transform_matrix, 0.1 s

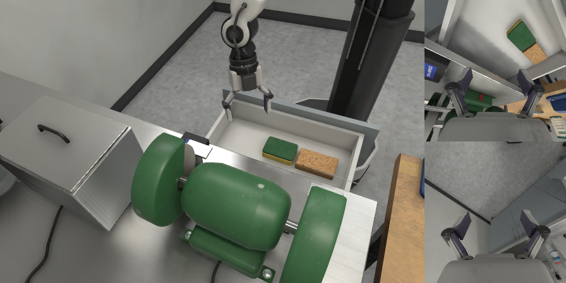R 564 -248 1178, 0 0 -100, 0 100 0, 96. L 563 349 967, 2 27 -96, -99 10 0, 89. Camera 755 841 1521, -11 -62 -78, -95 30 -11
right matrix: -1.000 0.000 -0.001 0.564 0.000 1.000 -0.002 -0.248 0.001 -0.002 -1.000 1.178; gripper: 0.096
left matrix: -0.099 -0.995 0.023 0.563 -0.957 0.102 0.273 0.349 -0.274 0.005 -0.962 0.967; gripper: 0.089

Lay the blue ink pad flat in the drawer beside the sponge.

right matrix: -1.000 0.000 0.000 0.564 0.000 1.000 -0.001 -0.248 0.000 -0.001 -1.000 1.178
left matrix: -0.273 -0.959 0.073 0.601 -0.927 0.282 0.246 0.345 -0.257 -0.001 -0.966 0.969; gripper: 0.093
